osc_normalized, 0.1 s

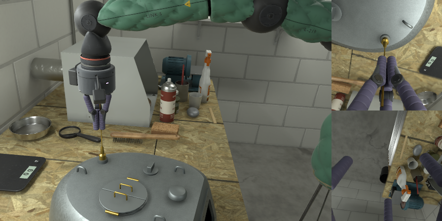R 495 7 468, 0 0 -100, 0 100 0, 102. L 470 739 257, 0 0 -100, -3 100 0, 3. Camera -78 1029 587, 66 -61 -42, -66 -75 6

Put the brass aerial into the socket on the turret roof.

[0.000, 0.000, 0.000, 0.000, 0.000, 0.000, -1.00, 0.006, -0.002, 0.000, -0.001, 0.000, -0.303, 1.00]
